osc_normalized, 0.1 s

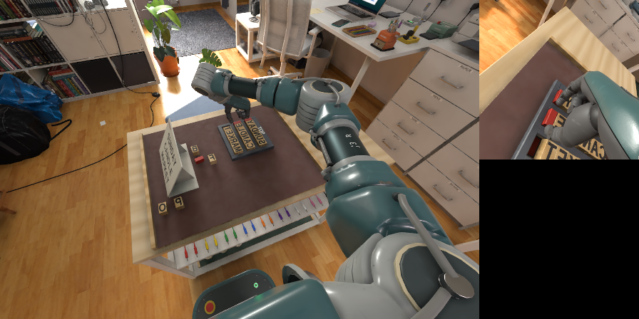R 642 -223 54, 0 0 -100, 7 -100 0, 21, tips 16 21 125, 15 72 125, 6 43 74, -10 40 66, -21 39 60. Base. Camera 123 -29 550, 54 -21 -81, -36 -93 0

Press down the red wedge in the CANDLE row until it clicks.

[-0.002, 0.002, -0.028, 0.006, -0.002, -0.007, 0.58, -0.004, 0.016, -0.006, 0.000, -0.006, 0.000, 0.000, 0.000, 0.000, 0.000, 0.000, 0.000, 0.000, 0.000, 0.000, 0.000, 0.000, 0.000]
